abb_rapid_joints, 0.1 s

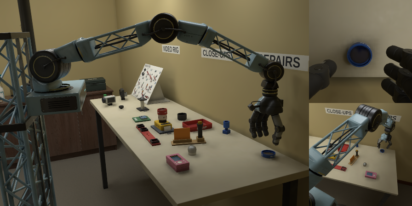R joints 14 70 4 49 -4 61 -110, 941 -194 95, -2 1 -100, -17 99 1, 76, tips 0 -51 176, 30 48 178, 0 49 178, -30 48 178. Torso joints 618. Base. Camera 308 -1366 564, 13 96 -23, 99 -15 -6
MoveAbsJ [13.9,70.5,3.6,49.4,-3.6,61.1,-110.5], vmax, fine, tool0;
g_MoveTo 76.0;
Set_thumb [0.0,-50.5,175.9];
Set_index [30.3,48.1,178.2];
Set_middle [0.0,48.8,178.3];
Set_ring [-30.3,48.2,177.8];
Set_torso [617.5];
Set_base [0.0,0.0,0.0];

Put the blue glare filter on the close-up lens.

MoveAbsJ [13.8,71.8,3.5,49.1,-3.7,59.5,-110.1], vmax, fine, tool0;
g_MoveTo 76.1;
Set_thumb [0.0,-50.6,175.8];
Set_index [30.3,47.8,178.1];
Set_middle [0.0,48.4,178.3];
Set_ring [-30.3,48.3,177.7];
Set_base [-0.1,0.0,0.0];
